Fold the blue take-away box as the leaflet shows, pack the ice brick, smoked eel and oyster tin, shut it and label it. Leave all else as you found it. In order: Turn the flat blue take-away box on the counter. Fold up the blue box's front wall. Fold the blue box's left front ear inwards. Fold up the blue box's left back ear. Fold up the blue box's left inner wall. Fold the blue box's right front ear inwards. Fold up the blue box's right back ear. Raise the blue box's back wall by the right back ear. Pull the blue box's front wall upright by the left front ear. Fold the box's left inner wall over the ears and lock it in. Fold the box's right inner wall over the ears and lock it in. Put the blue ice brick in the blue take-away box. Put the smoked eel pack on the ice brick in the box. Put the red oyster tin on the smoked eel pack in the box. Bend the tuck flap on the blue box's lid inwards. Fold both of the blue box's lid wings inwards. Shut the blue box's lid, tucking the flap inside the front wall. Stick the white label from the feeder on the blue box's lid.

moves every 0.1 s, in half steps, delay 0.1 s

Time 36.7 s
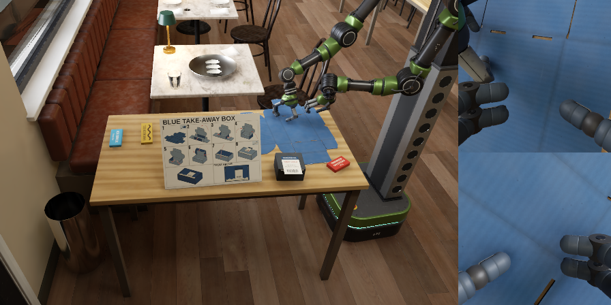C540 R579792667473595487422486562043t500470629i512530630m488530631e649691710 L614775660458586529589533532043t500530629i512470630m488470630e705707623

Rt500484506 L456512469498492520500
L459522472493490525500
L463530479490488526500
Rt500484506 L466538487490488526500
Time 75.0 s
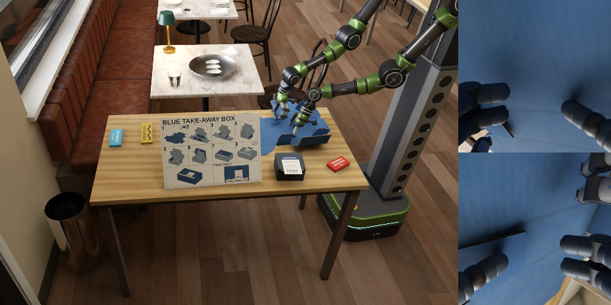C540 R573786656488575435534441427046t500467630i512530630m488530631e655695709 L588791640471590533477527407044t500532630i512471630m488470630e685700626

R481430572534512507500
R484452568527510506500t500500501
Rt500503499
Rt500504498
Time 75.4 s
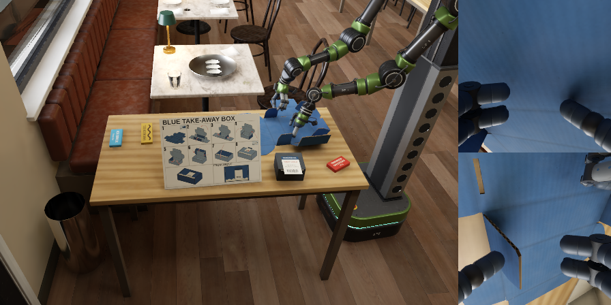C540 R571777666482584449531455416048t500465631i512530630m488530631e662699712 L588791640471590533477527407043t500531630i512471630m488470630e685700626

hold
hold
hold
hold
R501490502491538495500t500505500i500495500m500495500 L513498501
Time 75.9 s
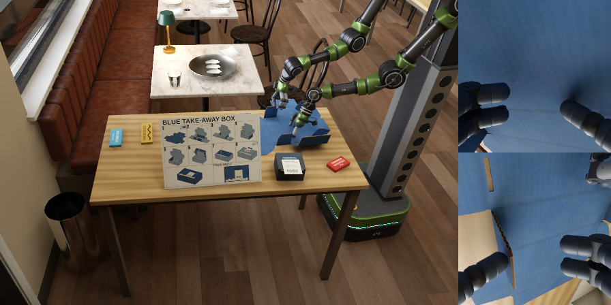C540 R570776667482585450531457415045t500468629i512530630m488530631e663699712 L588791640471590533477527407043t500531630i512471630m488470630e685700626

R502482504485576491500 L516474502
R502474505477604486500t500505500 L528468509507494497500
R505470507469612485500t500504498i500498499m500497499 L536476517508490499500t500509501
R507470510463614481500t500501500i500500501m500499500 L534498518507490501500t500495497
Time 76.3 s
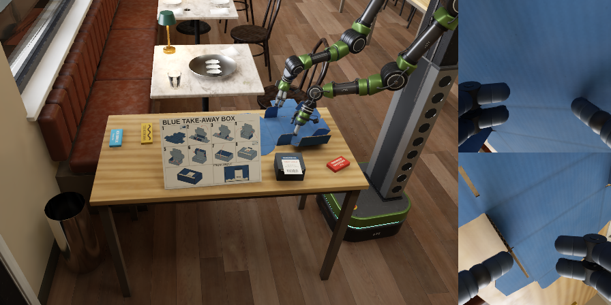C540 R569774668466582453493448415035t500473629i512525630m488525631e665701713 L590788641473590535478529407056t500544635i512471630m488470630e689702625

R503472512458614479500i500499500 L523522512t500488495
R498476516454610474500 L509538505t500488495
R492480517450608472500 L501544502t500493497
R490482517451606467500 L500532500t500497499
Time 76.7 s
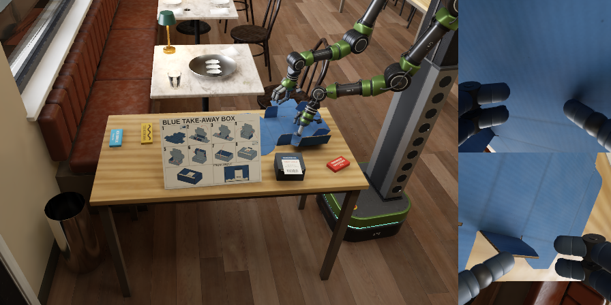C540 R570769670448576462441436452034t500474629i512525630m488525631e667702714 L593791642471589536481531407044t500532629i512471630m488470630e692703625

R488484518452606464500 L505526502
R488484518453606462500
R486488519454606459500 Lt500505505
R485494511457606458500 Lt500506505
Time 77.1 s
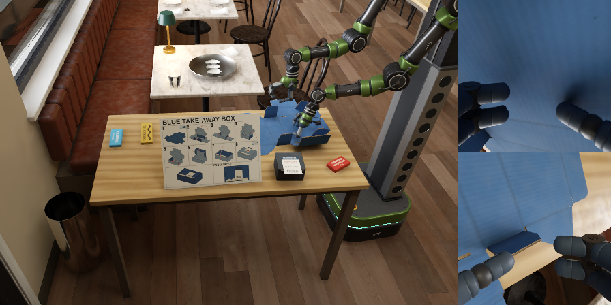C540 R568766673443578475418445515034t500474629i512524630m488525631e666701716 L592792642470589535481530406039t500527626i512471630m488470630e690702626

R484502503461606456500 Lt500507506
R486510493467608454500 Lt500508507
R490514487471610454500 Lt500509507
R493518484478612455500 Lt500510507
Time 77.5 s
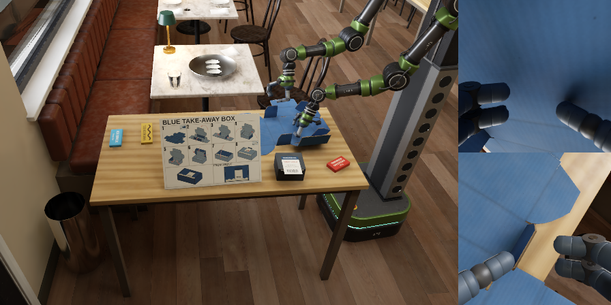C540 R565767673453588489435474572034t500474629i512524630m488525631e662700717 L592792642470589534481530406039t500527627i512471630m488470630e690702626

R492520482485608461500t500504500i500496500m500496500 Lt500511507
R489536485492578471500t500505500i500495500m500495500 Lt500511507
R485552491t500505500i500495500m500495500 Lt500512507
R482566499t500501500i500499500m500499500 Lt500513507
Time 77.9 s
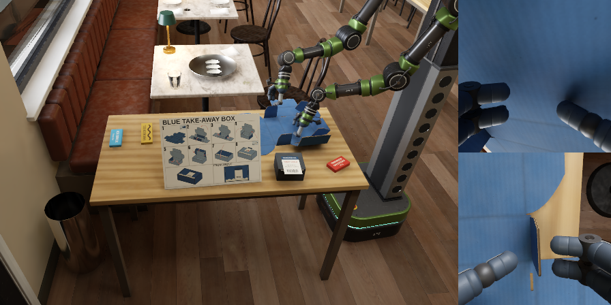C540 R564771671471596503480491597027t500477629i512521630m488521631e657697714 L593791642470589534482529406040t500528628i512471630m488470630e690702626

R479568503t500505498i500497499m500496499 Lt500513508
R485548505t500505500i500495500m500495500 Lt500514508
Lt500515508
Rt500504501i500496501m500496501
